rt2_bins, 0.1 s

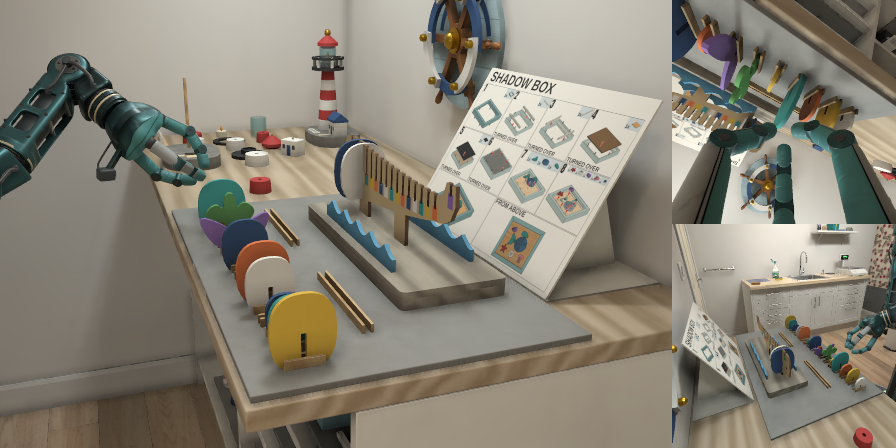R 232 425 117, 52 56 -64, -73 69 0, 21, tips 0 -19 152, 16 9 152, -17 10 153. Base. Camera 970 -478 406, -44 84 -32, 89 47 0

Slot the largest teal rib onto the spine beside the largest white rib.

0 129 129 123 129 128 128 227 128 129 128 126 127 128 130 127 127 128 128 128
